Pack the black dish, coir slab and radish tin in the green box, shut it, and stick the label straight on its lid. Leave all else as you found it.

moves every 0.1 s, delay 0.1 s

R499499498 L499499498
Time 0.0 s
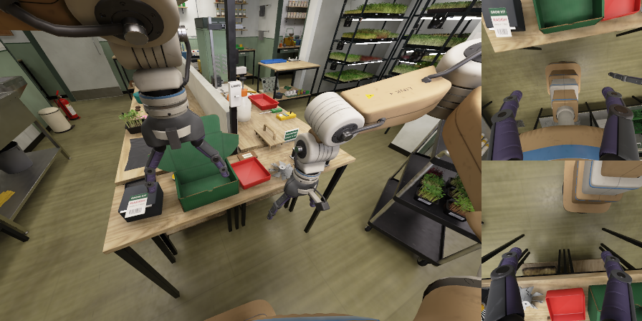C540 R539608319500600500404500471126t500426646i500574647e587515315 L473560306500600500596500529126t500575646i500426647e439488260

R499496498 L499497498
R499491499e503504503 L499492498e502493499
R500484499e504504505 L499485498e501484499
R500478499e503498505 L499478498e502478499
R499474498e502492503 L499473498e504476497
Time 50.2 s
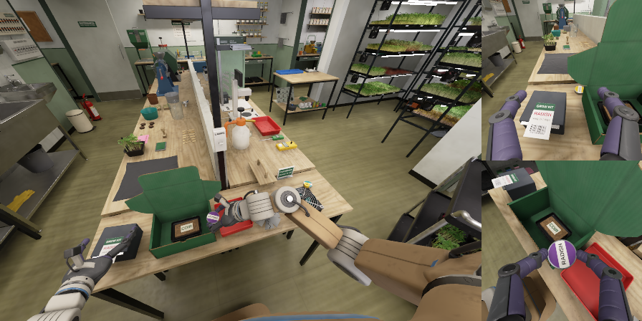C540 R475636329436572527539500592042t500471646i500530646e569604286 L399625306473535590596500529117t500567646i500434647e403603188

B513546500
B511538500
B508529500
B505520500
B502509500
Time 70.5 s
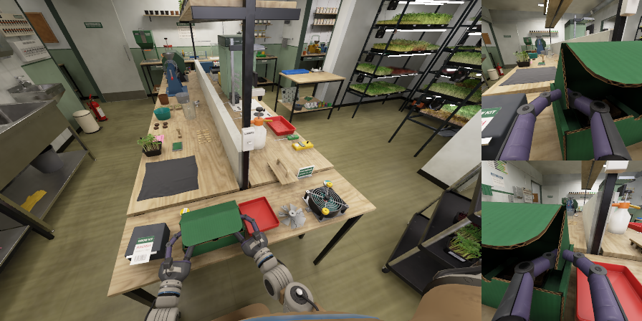C540 R498644333451505587587500549000t500493646i500507645e561610232 L447644317493506600600500507000t500508646i500494645e433613202

hold
R500499499t500506497i500491496
Rt500501500i500499500 Li500516493
R501499499t500498500i500502500
Rt500496500i500504500
Rt500488499i500511500
R501499498t500477500i500525500
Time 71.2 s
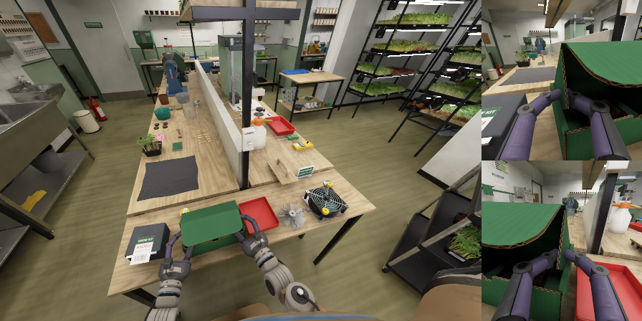C540 R498644332450506587587500550005t500489646i500511646e562611232 L447644317494506600600500507000t500508646i500494645e433613202

R504499489t500479500i500527500
R509498478i500516500
R516498473500498500500i500505500
R524499475500494500500
R535499489499488499500
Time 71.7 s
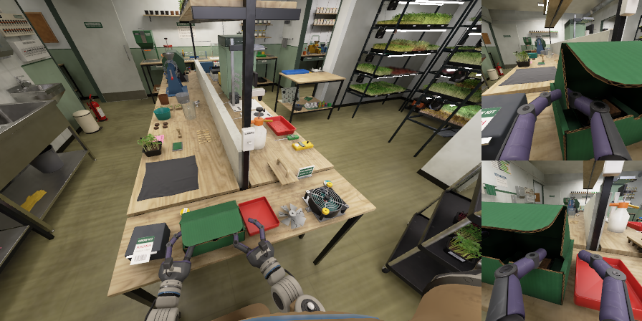C540 R503644324448506585586500552051t500467646i500535646e566609226 L447644317494506600600500506000t500508646i500494645e433613202

R541497503498483498500
R532491510498482495500
R520485510499483493500
R510480509500483491500e542491531
R505478508500484490500e538489534
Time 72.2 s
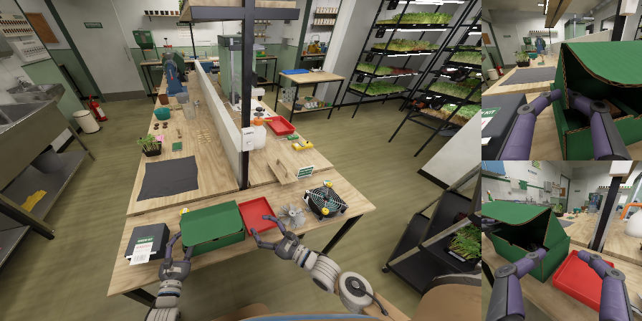C540 R518640325426514566566495575050t500466646i500534646e592606232 L447644317493506600600500507000t500508646i500494645e432613202

R503478508500484489500
R502477507500483489500
R502477507499483489500
R501478507499484490500 Lt500487493i500515493
R497480505500484490500
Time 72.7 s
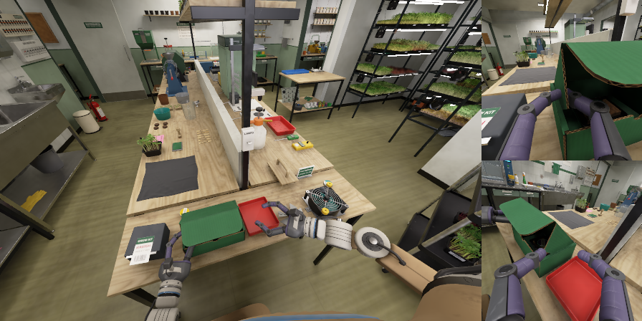C540 R519629329414531541539485591050t500466646i500534646e610599253 L447644317493506600600500507000t500508646i500494645e432613202

R491483503500484489500
R486485501499483489500
R482487499499483489500
R480488498499484489500
R480488498499484489500
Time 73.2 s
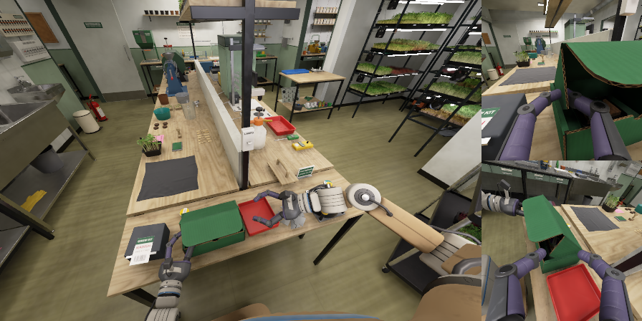C540 R513622329414548515506481598050t500466646i500534646e611591277 L447644317493506600600500507000t500508646i500494645e432613201

R480488499500483490500
R478488498500483490500
R470491495499485490500e465483543
R461495491500488491500e462481539
R456502488500493494500e463490526
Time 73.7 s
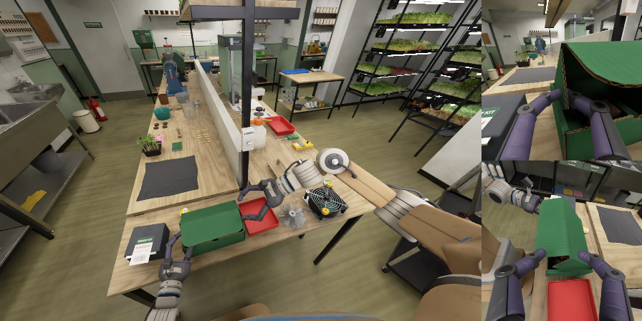C540 R500618327423563491475484596050t500466646i500534646e596584300 L447644317493506600600500507000t500508646i500494645e432613201

R453506486e464502513 L499499499
R461507486
R472504490 Li500514494
R486502494
R495500497
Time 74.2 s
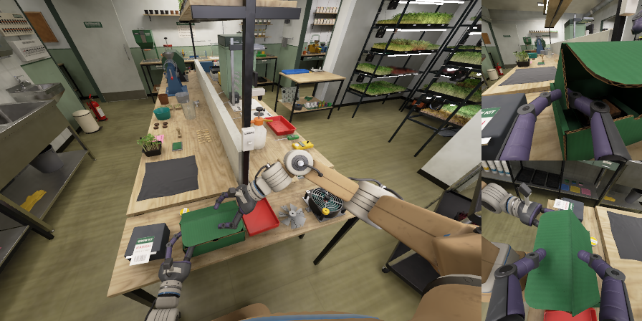C540 R481621322426566487470485594050t500466646i500534646e580584308 L447644317494506600600500506000t500508646i500494645e433613201

hold
hold
R500503500 Lt500493497i500507498
R501507501501499501500 L498500499t500499500i500501500
R501508500 Lt500502500i500498500
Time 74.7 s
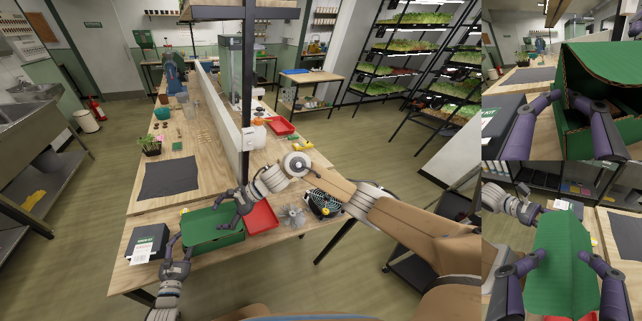C540 R480623322426566487471485594050t500466646i500534646e579584307 L447644317494506600600500506000t500509646i500493646e433613201

R500506500502500501500 Lt500504500i500496500
R499502500503500501500 L499499499t500510499i500489500
R500501499504500501500 L499498497t500517499i500483500
R500500498504500501500 L502498488t500513500i500486501
R500500498504500501500 L506498479t500506500
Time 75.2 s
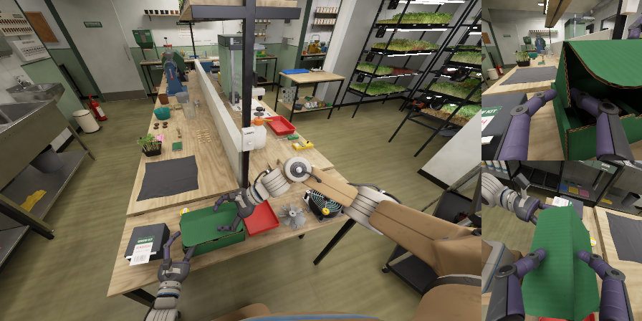C540 R481625322425565490470480593050t500466646i500534646e580586305 L447644316494506600600500506025t500523646i500481646e432613200

R500500498504500501500i500499501 L506498471500501500500
R500500499504500501500 L500499468500503500500i500498500
R500500499504500501500 L482499471499508500500
R499500499504500501500t500500501 L465497477499513500500e440487482
R499500499504500501500 L456490483499513500500
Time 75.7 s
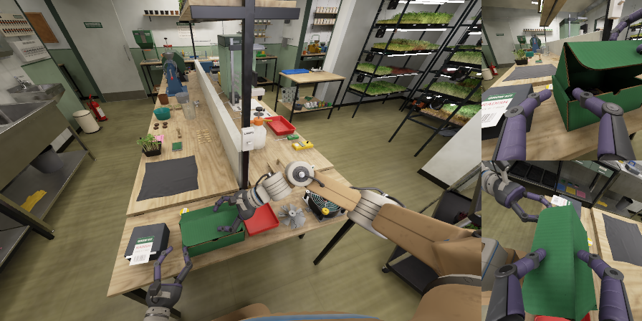C540 R480626322424564494471473592050t500466646i500533647e582587304 L444644302502508600600500498034t500526646i500475646e426610189

R499500499504500501500 L454482487499509500500
R500500499503500501500 L459475489
R501500499504500502500 L465472492
R501501499504501502500 L475477495501501500500
R501501500504501501500t500501499 L482483496
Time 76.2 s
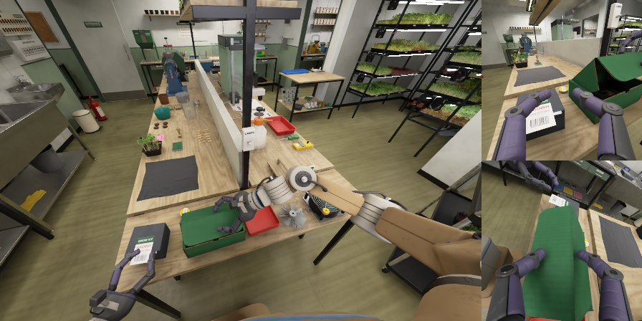C540 R481627322422563499471466590050t500466647i500533647e584589302 L423634296513510599599499487034t500526646i500475646e399599181

R501500500504500501500 L491490498
R501500500504500501500
R501500499503500501500
R501501499504500502500 L501499499
R500502501504500502500
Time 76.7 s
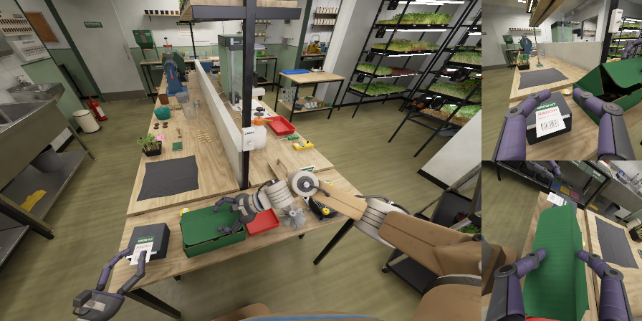C540 R481627323421561503472460587049t500467646i500533647e586590300 L420631296514509599599499486034t500526646i500475646e395595180

R500504503505500501500
R499506505504500501500
R499508506503500501500
R498508506500500500500
R498509505498500499500
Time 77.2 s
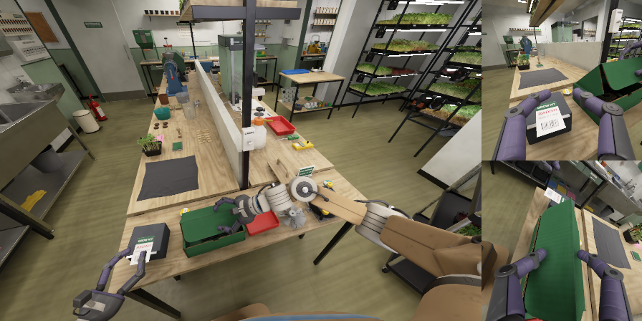C540 R480631326420559506473454585049t500467646i500533647e586592298 L420631296514509599599499486034t500526646i500475646e395595180

R499510502500500500500t500499501
R501511499503500501500
R502510496505500502500
R502509496505501502500i500500499
R502507497505501501500
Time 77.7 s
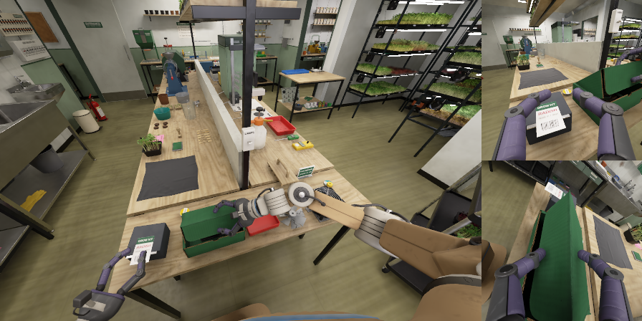C540 R479636326419558508473452583051t500466646i500534647e585594296 L420631296514509599599499486034t500526646i500475646e395595180

R502506497506500501500t500501500i500499499
R502505497506500502500
R502505497506500502500i500498500
R502505497505500502500
R502504497505500502500i500497500
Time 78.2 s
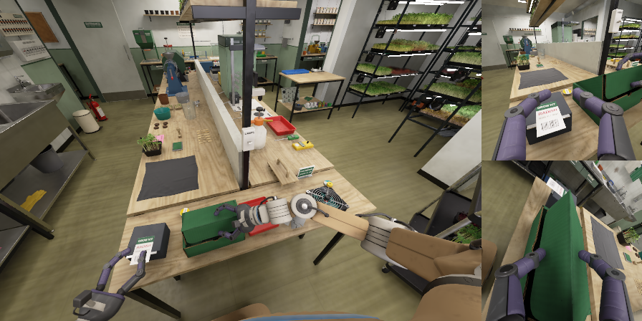C540 R480639325417555513475443578052t500466646i500535646e588597292 L420631296514509599599499486034t500526646i500475646e395595180

R502504497505501502500t500502499
R501504497505501501500i500496500
hold
Ri500497500
Rt500505500i500492499
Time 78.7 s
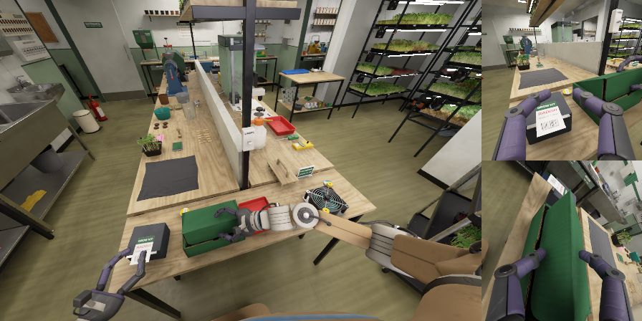C540 R480641324417552517476437574052t500466646i500535647e589599288 L420631296514509599599499486034t500526646i500475646e395595180

Rt500509498i500486497
Rt500511498i500483496
Rt500508498i500486497
Rt500504500i500490499
Rt500501500i500494499 L501499500
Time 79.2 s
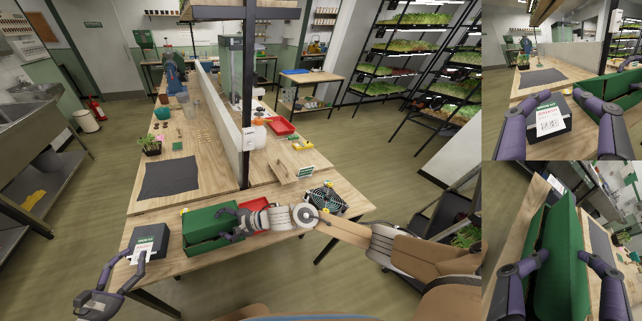C540 R480641324417552518477437574044t500471645i500532646e589599288 L420631296514509599599499486034t500526646i500475646e395595180

Rt500500501i500495499
Rt500499500i500496499
Rt500499500i500497500
R501499499501500501500t500499500i500498500
L501498499
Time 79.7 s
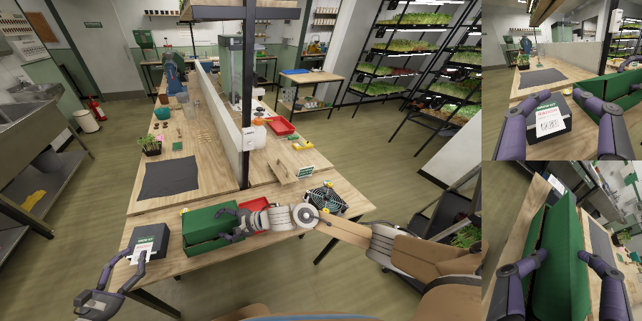C540 R480641324417552517476437574048t500469646i500533646e589599288 L420631296514509599599499486034t500526646i500475646e395595180

Ri500498500
R500499500500500500500
R500499499498500499500i500499500 L500499498500500502500t500501500i500499500
R501499498494500498500 L498500497501501506500
R501498497491500497500 L497501494502503511500
